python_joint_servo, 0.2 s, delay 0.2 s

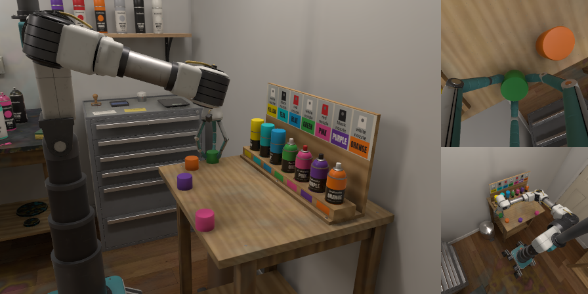R joints 72 15 -92 96 72 -86 -38, 535 61 880, 0 0 -100, -49 87 0, 45, tips 0 -28 199, 25 15 199, -25 15 199. Torso joints 440. Base. Camera 50 -1131 1364, 38 87 -33, 92 -40 1
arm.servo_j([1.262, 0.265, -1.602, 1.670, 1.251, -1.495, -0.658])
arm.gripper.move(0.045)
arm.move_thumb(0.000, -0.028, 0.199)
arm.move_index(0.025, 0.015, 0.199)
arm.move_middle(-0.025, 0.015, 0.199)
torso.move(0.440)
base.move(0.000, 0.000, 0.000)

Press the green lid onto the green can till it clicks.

arm.servo_j([1.296, 0.273, -1.581, 1.700, 1.285, -1.525, -0.646])
arm.gripper.move(0.029)
arm.move_thumb(0.000, -0.012, 0.195)
arm.move_index(0.004, 0.002, 0.192)
arm.move_middle(-0.005, 0.003, 0.193)
